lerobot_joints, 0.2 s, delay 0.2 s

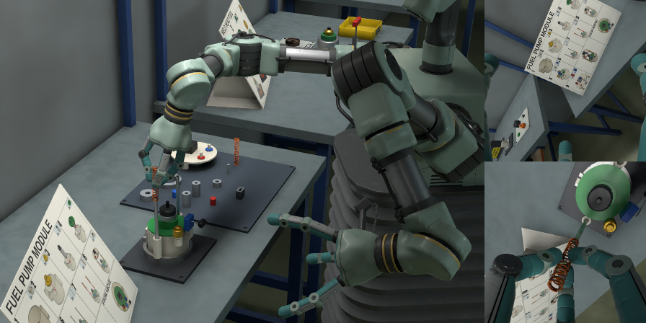R joints 93 12 -84 80 -139 107 65, 612 -13 222, 31 3 -95, -81 53 -25, 9, tips 0 -12 145, 11 6 146, -11 8 146. L joints 136 25 108 117 40 133 36, 387 481 331, 82 -43 -37, -56 -72 -41, 142, tips 0 82 147, 71 -41 147, -71 -41 147. Torso joints 379. Base. Camera 575 1544 1062, -9 -89 -46, -100 9 2
{"right_j1.pos": 92.9, "right_j2.pos": 12.4, "right_j3.pos": -84.4, "right_j4.pos": 80.2, "right_j5.pos": -138.5, "right_j6.pos": 106.8, "right_j7.pos": 64.9, "right_grip.pos": 7, "right_thumb_x.pos": 0.0, "right_thumb_y.pos": -12.2, "right_thumb_z.pos": 145.2, "right_index_x.pos": 10.6, "right_index_y.pos": 6.2, "right_index_z.pos": 145.9, "right_middle_x.pos": -11.3, "right_middle_y.pos": 7.6, "right_middle_z.pos": 145.6, "left_j1.pos": 135.7, "left_j2.pos": 25.4, "left_j3.pos": 107.7, "left_j4.pos": 117.1, "left_j5.pos": 39.7, "left_j6.pos": 132.9, "left_j7.pos": 35.8, "left_grip.pos": 100, "left_thumb_x.pos": 0.0, "left_thumb_y.pos": 82.0, "left_thumb_z.pos": 146.6, "left_index_x.pos": 71.1, "left_index_y.pos": -41.1, "left_index_z.pos": 146.5, "left_middle_x.pos": -71.1, "left_middle_y.pos": -41.1, "left_middle_z.pos": 146.5, "t1.pos": 379.5, "forward.pos": 0.0, "left.pos": 0.0, "turn_left.pos": 0.0}

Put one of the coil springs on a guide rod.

{"right_j1.pos": 90.5, "right_j2.pos": 12.7, "right_j3.pos": -84.9, "right_j4.pos": 80.9, "right_j5.pos": -139.8, "right_j6.pos": 105.0, "right_j7.pos": 66.3, "right_grip.pos": 0, "right_thumb_x.pos": -1.0, "right_thumb_y.pos": -4.6, "right_thumb_z.pos": 141.4, "right_index_x.pos": -1.5, "right_index_y.pos": 2.8, "right_index_z.pos": 139.5, "right_middle_x.pos": 1.5, "right_middle_y.pos": -0.8, "right_middle_z.pos": 137.7, "left_j1.pos": 135.7, "left_j2.pos": 25.4, "left_j3.pos": 107.8, "left_j4.pos": 117.1, "left_j5.pos": 39.7, "left_j6.pos": 132.9, "left_j7.pos": 35.8, "left_grip.pos": 100, "left_thumb_x.pos": 0.0, "left_thumb_y.pos": 82.0, "left_thumb_z.pos": 146.6, "left_index_x.pos": 71.1, "left_index_y.pos": -41.1, "left_index_z.pos": 146.5, "left_middle_x.pos": -71.1, "left_middle_y.pos": -41.1, "left_middle_z.pos": 146.5, "t1.pos": 379.5, "forward.pos": 0.0, "left.pos": 0.2, "turn_left.pos": 0.0}
